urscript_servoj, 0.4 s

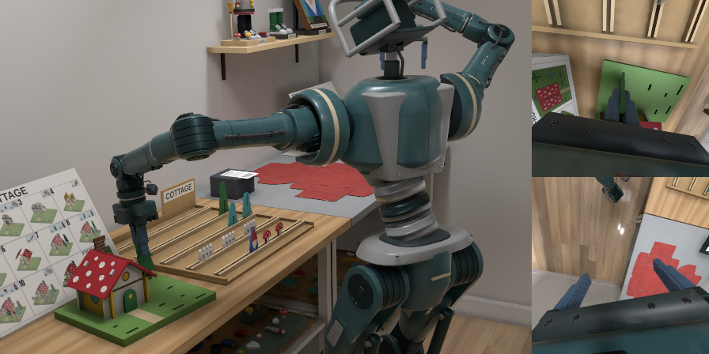R joints 149 59 -112 98 -57 115 -105, 361 -328 1257, 1 0 -100, 58 82 0, 110. L joints 57 101 -79 94 -83 77 -77, 264 581 893, -14 -6 -99, -92 -35 16, 6. Torso joints 407. Base. Camera -1316 1148 1510, 83 -49 -26, -51 -86 -3
servoj([2.5990, 1.0363, -1.9527, 1.7052, -0.9946, 2.0131, -1.8289]) # right
rq_move(0) # right
servoj([0.9930, 1.7626, -1.3720, 1.6363, -1.4449, 1.3471, -1.3490]) # left
rq_move(241) # left
set_torso([0.407])
set_base([0.000, 0.000, 0.0000])

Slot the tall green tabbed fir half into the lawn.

servoj([2.5972, 1.0296, -1.9526, 1.7022, -0.9930, 2.0116, -1.8269]) # right
servoj([0.9824, 1.8638, -1.4397, 1.7604, -1.4735, 1.1364, -1.3215]) # left
rq_move(254) # left
set_base([0.000, 0.000, -0.0001])
